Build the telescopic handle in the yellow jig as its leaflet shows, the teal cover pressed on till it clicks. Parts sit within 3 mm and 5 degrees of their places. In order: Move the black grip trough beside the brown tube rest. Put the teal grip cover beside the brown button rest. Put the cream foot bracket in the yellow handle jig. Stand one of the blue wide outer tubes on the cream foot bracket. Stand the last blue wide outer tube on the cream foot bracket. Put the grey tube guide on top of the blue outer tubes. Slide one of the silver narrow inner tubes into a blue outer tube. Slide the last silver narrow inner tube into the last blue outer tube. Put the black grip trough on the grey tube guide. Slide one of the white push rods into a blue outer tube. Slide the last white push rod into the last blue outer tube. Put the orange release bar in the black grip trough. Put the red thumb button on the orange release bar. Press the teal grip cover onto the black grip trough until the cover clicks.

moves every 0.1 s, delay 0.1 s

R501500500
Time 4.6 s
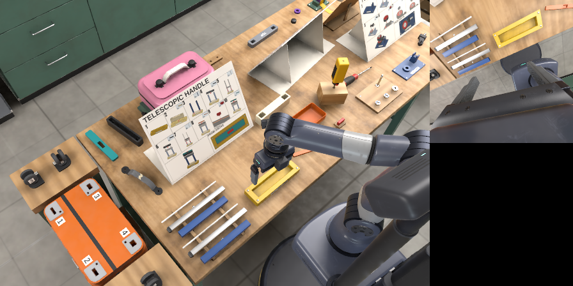C557 R543774402500600500584500554110e621703375

R501498500
R500492501e500493500
R500485501e500485500
R501479500e500480500
R501475500e501479500
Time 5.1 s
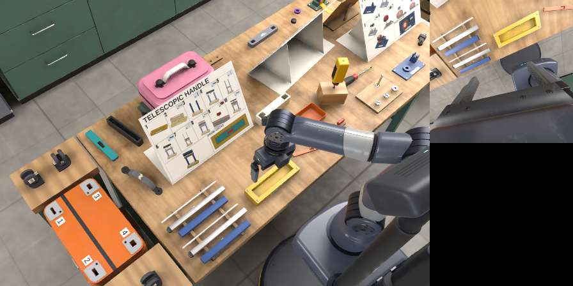C557 R543768402500600500584500554110e621698375

R501475500e500479500
R501478501e500479500
R501479501e500480500
R500480500e500480500
R501481500e500480500
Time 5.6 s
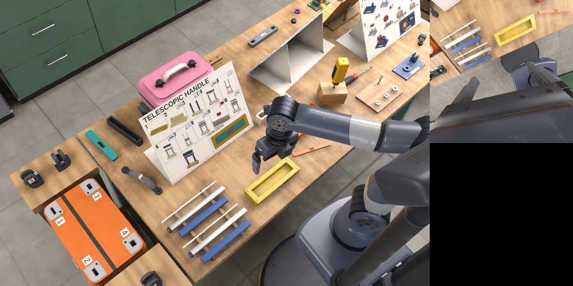C557 R543754402500600500584500554110e621687375

R501480500e500480500
R501480501e500480500
R501480500e500480500
R501480500e500480500
R500481500e500480500
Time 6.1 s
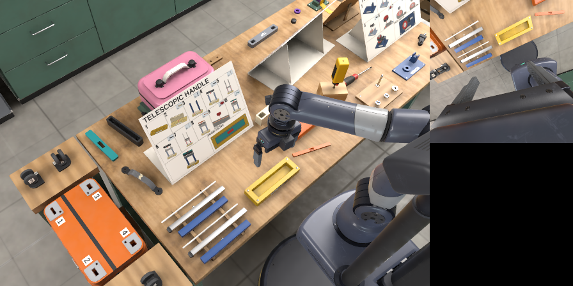C557 R543744402500600500584500554110e621676375

R500486501e499480500
R501493501e499487500
hold
hold
hold
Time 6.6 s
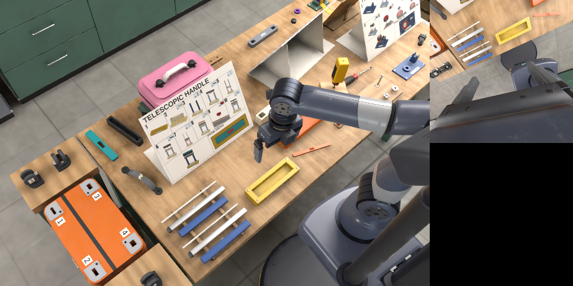C557 R543741402500600500584500554110e621670375

hold
hold
B504501503
B512502511
B524503521
B535505530
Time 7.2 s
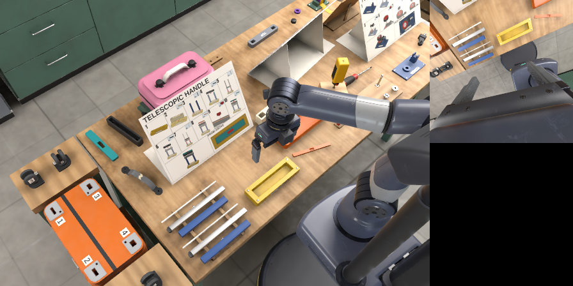C557 R539741403500600500582500557110e617670379

B544508539
B551510546
B557511551
B563511556
B565512558
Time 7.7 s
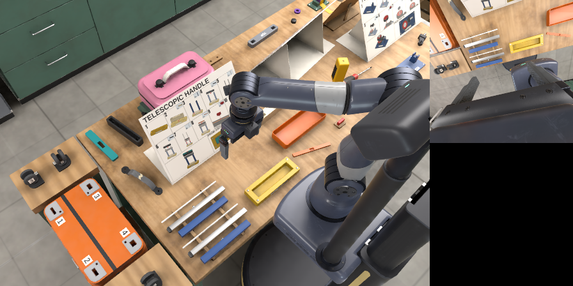C557 R508741408500600500569500572110e594670398

B564512558
B562512556
B559511553
B554510548
B546508541
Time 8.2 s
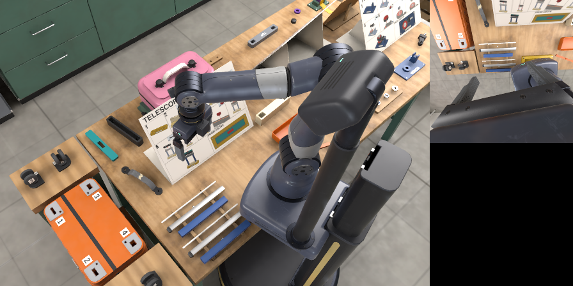C557 R478741407500600500554500584110e563670414

B537506533
B526504523
B515502513
hold
hold
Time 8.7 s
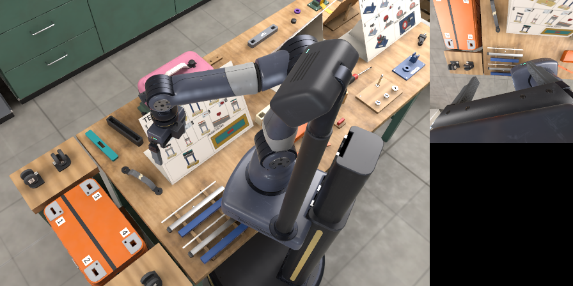C557 R469741405500600500549500587110e551670418

hold
hold
R496505504500500500460
R490510508500501500460
R482518513500501500460
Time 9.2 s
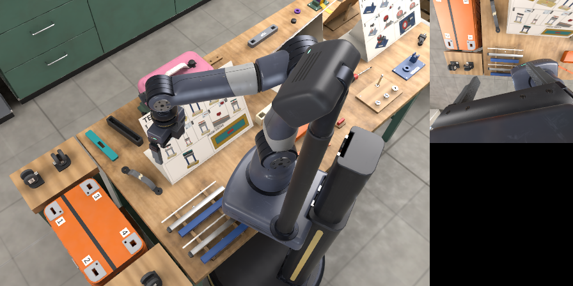C557 R467744407500600500549500587091e549670418

R474525518500501500460
R467531523500502500463
R461534526500502500500
R458534527500502501500
R456534528500502501500
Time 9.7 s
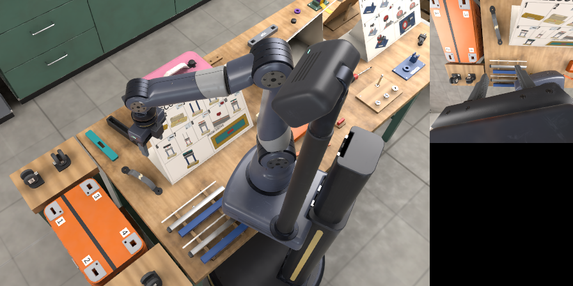C557 R449759418501600500552500585051e527672417

R456533529500503501500
R457533530
R459534531501502501500
R462534533501503500500
R465535536
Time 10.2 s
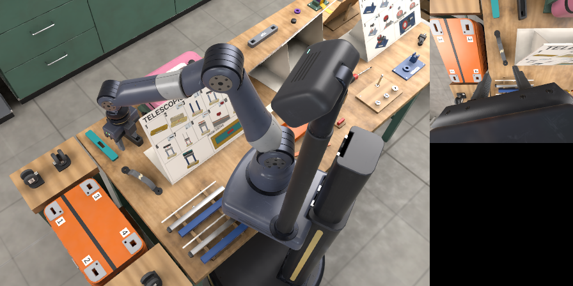C557 R424780436501600500556499583050e500683424

R469537539500502501500
R475537540500503501500
R480538542
R485539544500502501500
R489540545500502501500
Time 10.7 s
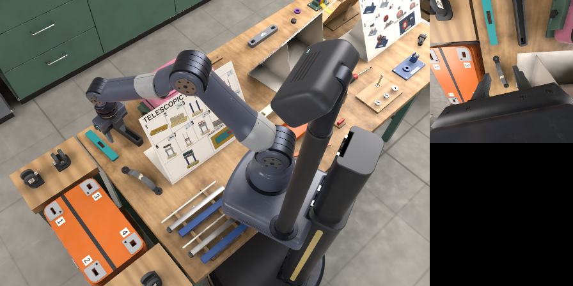C557 R412799456501600499559500581050e482699436

R493540546501502501500
R497539545501502501500
R501535541
R503530534500501501500
R503521524
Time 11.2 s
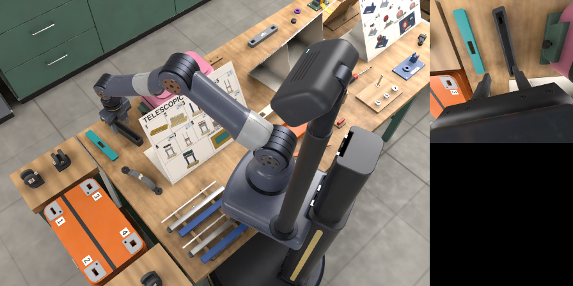C557 R410819479500600499562500579050e474715450

R503513516501501500500
R502505508
hold
hold
hold
hold
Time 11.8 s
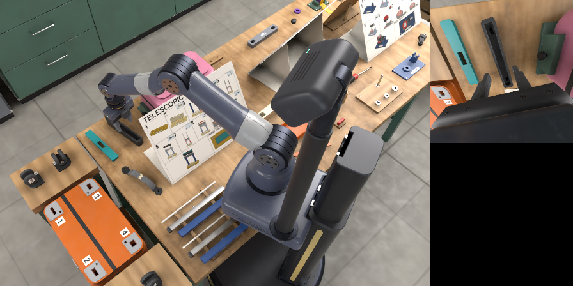C557 R411823483500600500562500578050e474719452

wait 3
R500501501
R498505503
R497510505
R496513505499500500500
R496515505
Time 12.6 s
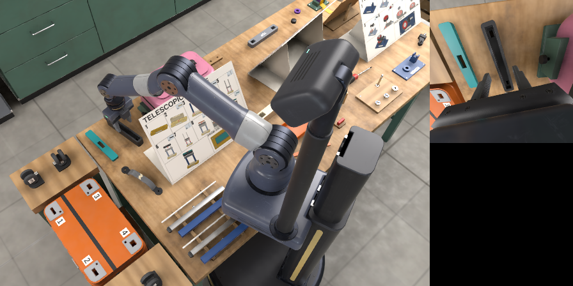C557 R409826485501600500562500578050e472723454

R497517504
R499517503
R500516501500501501500
R501513500
R502511500
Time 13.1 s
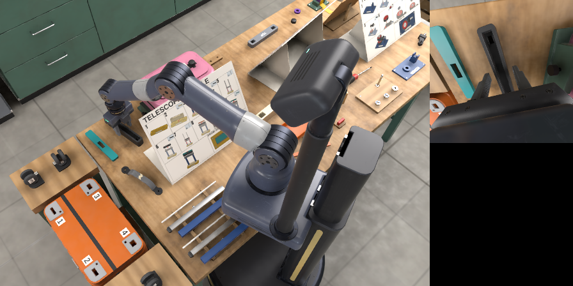C557 R407836486500600499563501578050e469730455

R501507500
R501505500
hold
hold
R501499500
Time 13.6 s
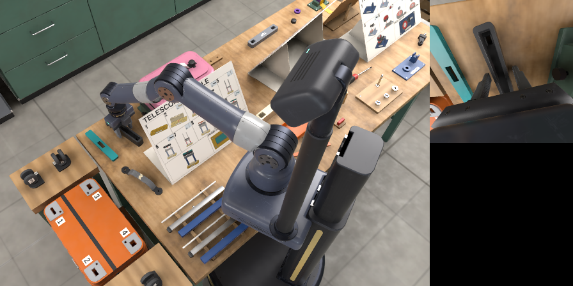C557 R408838486500600499563501578050e469731456

hold
R501499500500500500460
R501499500500500500460
R501499500500500500460
R501499500500500500460
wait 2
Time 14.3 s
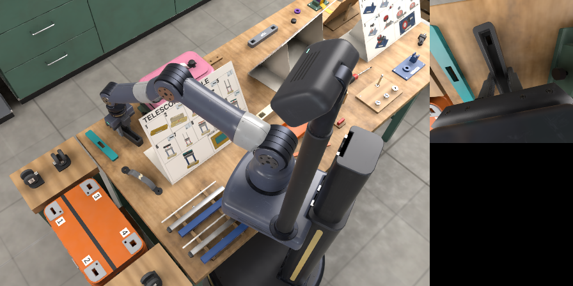C557 R408838486500600499563501578029e469731456

hold
R501495500
R501490499500499500500
R500485492500497500500
R498481483500494501500
R497477471501490501500
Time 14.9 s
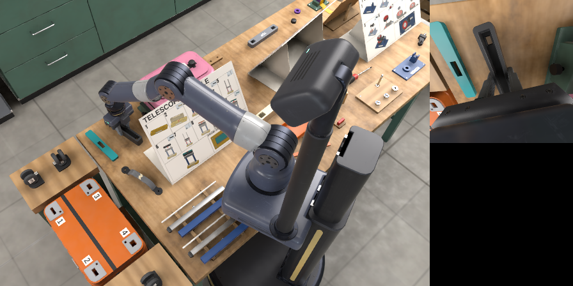C557 R407832483500600499559501581029e470726453

R497476459501485502500
R499476449501481503500
R502475443501478503500
R506474441502477504500
R510473441502476505500
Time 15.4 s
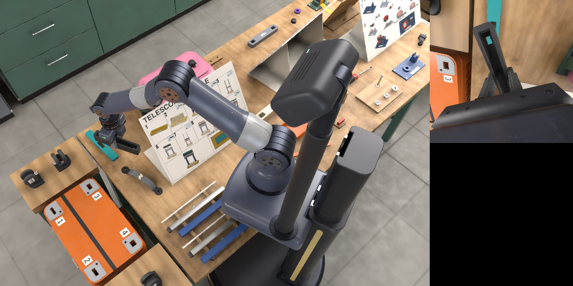C557 R407820455494600501527500596029e474709437

R516472443502476505500
R521472446502475505500
R529476450502474505500
R536481454502474505500
R544488461503475503500
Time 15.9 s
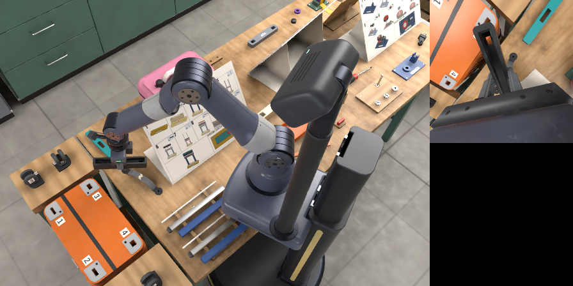C557 R423806424482598501475495597029e489690421

R550496468503476501500
R555508478502479499500
R559518487502481497500
R559525496502485494500
R557530502502488491500
